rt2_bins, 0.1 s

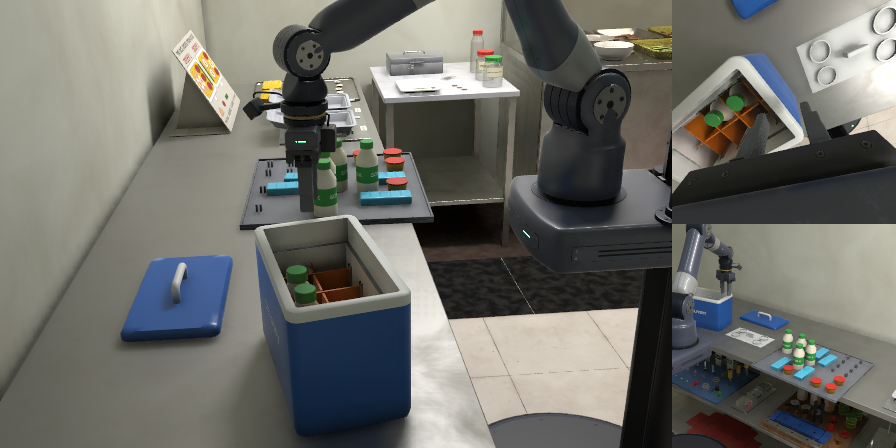R 546 162 222, 1 1 -100, -13 -99 -1, 44. Base. Camera 541 1224 629, -3 -92 -39, -100 5 -4

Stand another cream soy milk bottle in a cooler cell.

0 126 109 126 128 128 120 154 128 128 128
